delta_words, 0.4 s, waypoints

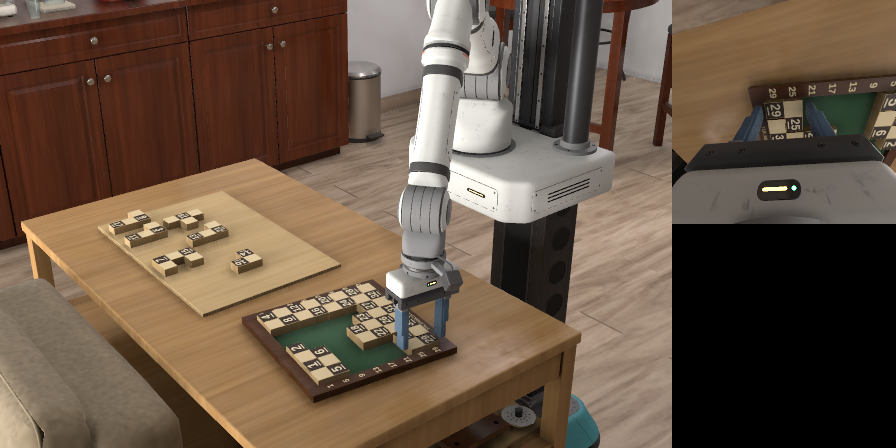R 125 800 1259, 0 100 0, -87 0 -49, 61. Base. Camera 835, -1 43 90, 100 2 0

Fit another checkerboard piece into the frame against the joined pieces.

R left 19 up 24 away 21 tipaway 0 close 25 B501500500
